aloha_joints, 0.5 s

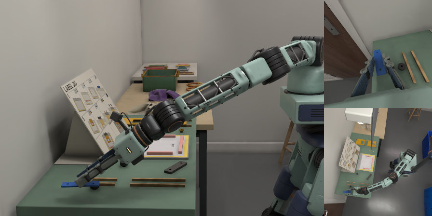R joints -65 88 -58 44 20 23 -126, 724 513 67, 81 9 -58, 11 -99 0, 27. Torso joints 417. Base. Camera 424 1607 514, 8 -97 -23, -100 -7 -2
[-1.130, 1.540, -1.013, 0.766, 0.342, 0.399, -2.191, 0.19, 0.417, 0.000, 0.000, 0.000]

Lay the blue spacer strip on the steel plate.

[-1.152, 1.463, -0.931, 0.930, 0.331, 0.266, -2.297, 0.00, 0.417, 0.000, 0.000, 0.000]
